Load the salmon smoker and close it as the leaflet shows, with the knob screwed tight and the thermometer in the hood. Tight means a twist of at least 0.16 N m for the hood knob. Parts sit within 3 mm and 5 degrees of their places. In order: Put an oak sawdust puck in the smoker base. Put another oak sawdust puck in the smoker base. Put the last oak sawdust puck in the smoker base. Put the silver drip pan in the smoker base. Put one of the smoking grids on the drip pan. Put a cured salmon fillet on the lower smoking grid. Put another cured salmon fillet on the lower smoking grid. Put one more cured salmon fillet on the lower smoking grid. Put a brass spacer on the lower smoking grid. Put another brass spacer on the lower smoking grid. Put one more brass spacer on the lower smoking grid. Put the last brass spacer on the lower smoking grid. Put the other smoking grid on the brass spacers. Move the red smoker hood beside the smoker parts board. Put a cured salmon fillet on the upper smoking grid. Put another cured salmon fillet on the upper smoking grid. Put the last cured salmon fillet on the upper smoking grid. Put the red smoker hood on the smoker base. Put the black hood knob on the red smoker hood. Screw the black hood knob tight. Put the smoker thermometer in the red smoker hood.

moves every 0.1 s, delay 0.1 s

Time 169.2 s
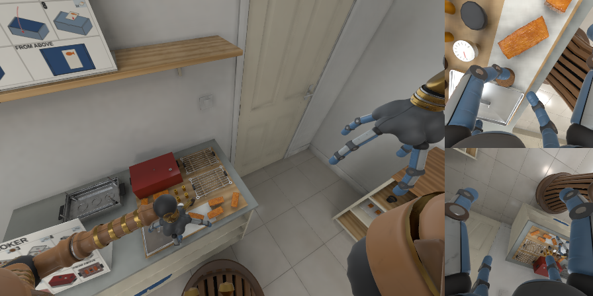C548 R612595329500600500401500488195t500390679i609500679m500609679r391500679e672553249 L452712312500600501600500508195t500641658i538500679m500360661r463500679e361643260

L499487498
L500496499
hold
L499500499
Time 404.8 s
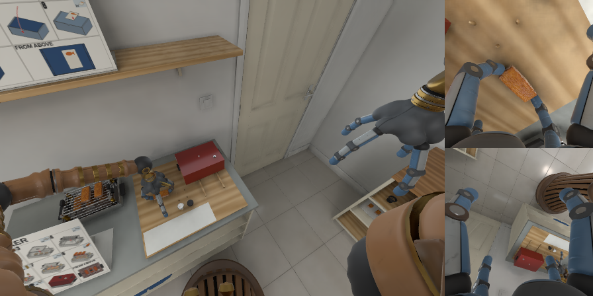C548 R612595329500600500401500488195t500390679i609500679m500609679r391500679e672553248 L414720359500600500545500411195t500641658i551500681m500360661r449500681e350598295

L499487499
L498474499
L495462500500502500500e492474499
L490454502500505500500e490467497
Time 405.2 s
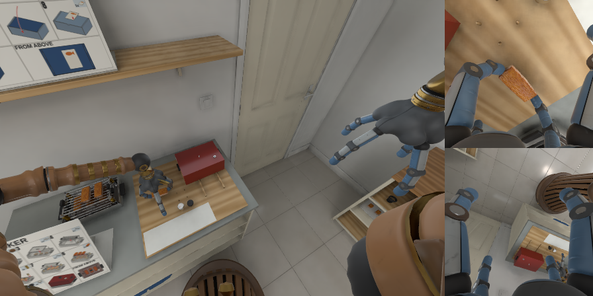C548 R612595329500600500401500488195t500390679i609500679m500609679r391500679e672553248 L413712359500600500545500411195t500641658i551500681m500360661r449500681e348595294

L480457506500510500500e489468493
L470467509500515500500e491471493
L463481508499517499500e492479491
L459491506499518499500e492486488
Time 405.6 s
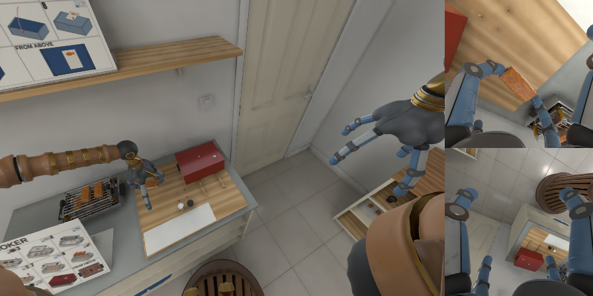C548 R612595329500600500401500488195t500390679i609500679m500609679r391500679e672553248 L403695363500600500527500404195t500641658i551500681m500360660r449500681e343581291

L457496501500518500500e491490484
L455496495500518500500e490489481
L454496492500518500500e490490479
L453496491501518501500e491492479
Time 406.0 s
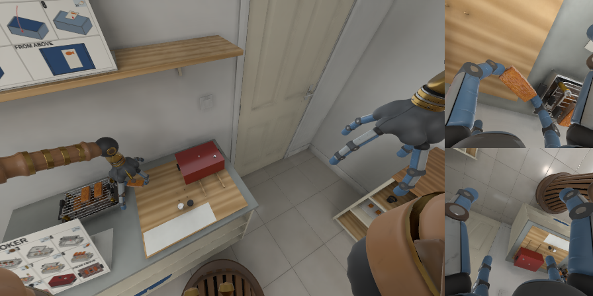C548 R612595329500600500401500488195t500390679i609500679m500609679r391500679e672553248 L381693362501600500496500400195t500641658i551500681m500360661r449500681e338574280

L453496489500518501500e491493477
L452496488500518501500e492494478
L452496487500518500500e493492480
L452496486500518500500e494495480
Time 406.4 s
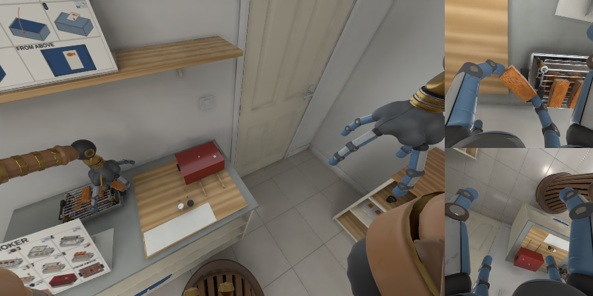C548 R612595329500600500401500488195t500390679i609500679m500609679r391500679e673553248 L363692358500600500471500404195t500641658i551500681m500360661r449500681e335572273

L452495486500518500500e494497478
L452495485500518501500e495498480
L453497484500518501500e496500483
L452494486500518501500e497498485
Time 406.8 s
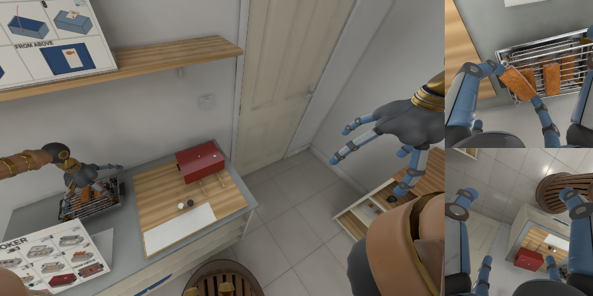C548 R612595329500600500401500488195t500390679i609500679m500609679r391500679e673553248 L339690351500600500442500419195t500641658i551500681m500360661r449500681e332569260

L452496485500518500500e497500487
L452497485500518500500e499503487
L454500486500517501500e499506489
L459505487500515501500e500509493
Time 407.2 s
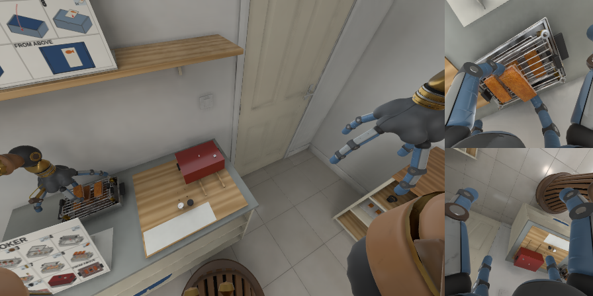C548 R612595329500600500401500488195t500390679i609500679m500609679r391500679e673553248 L320689346500600500423500436195t500641658i551500681m500360660r449500681e331570255

L475515491500510501500e501515498
L490517497500504501500e501515505
L498511499500501501500e501509504
Le500503503
